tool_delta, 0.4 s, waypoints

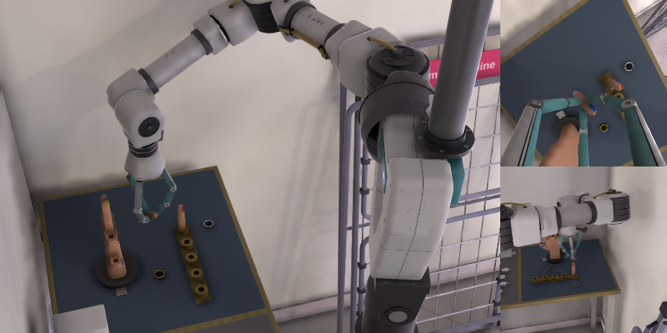R -223 1274 1226, -3 100 5, 70 6 -71, 13, tips 0 -10 198, 12 6 199, -13 7 199. Base. Camera 1357, 0 68 73, 100 0 0

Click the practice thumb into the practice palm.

R508562490451499498487t500501500i487497496m512498496
